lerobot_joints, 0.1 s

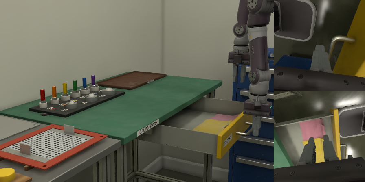R joints 2 50 20 102 1 8 -93, 419 -202 918, 1 0 -100, -100 -1 -1, 22. L joints -37 66 43 81 1 -10 -52, 277 25 765, -1 1 -100, 100 2 -1, 0. Torso joints 859. Base. Camera -35 1430 1262, 50 -83 -23, -86 -52 -1
{"right_j1.pos": 2.1, "right_j2.pos": 50.3, "right_j3.pos": 19.7, "right_j4.pos": 101.9, "right_j5.pos": 0.7, "right_j6.pos": 7.7, "right_j7.pos": -93.2, "right_grip.pos": 24, "left_j1.pos": -37.2, "left_j2.pos": 66.3, "left_j3.pos": 43.0, "left_j4.pos": 80.6, "left_j5.pos": 0.5, "left_j6.pos": -9.5, "left_j7.pos": -52.5, "left_grip.pos": 0, "t1.pos": 859.3, "forward.pos": 0.0, "left.pos": 0.0, "turn_left.pos": 0.0}

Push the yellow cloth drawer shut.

{"right_j1.pos": 2.1, "right_j2.pos": 50.3, "right_j3.pos": 19.7, "right_j4.pos": 101.9, "right_j5.pos": 0.7, "right_j6.pos": 7.7, "right_j7.pos": -93.1, "right_grip.pos": 24, "left_j1.pos": -35.9, "left_j2.pos": 66.9, "left_j3.pos": 42.0, "left_j4.pos": 79.4, "left_j5.pos": 0.8, "left_j6.pos": -7.9, "left_j7.pos": -54.1, "left_grip.pos": 0, "t1.pos": 859.3, "forward.pos": 0.2, "left.pos": 0.2, "turn_left.pos": 0.0}
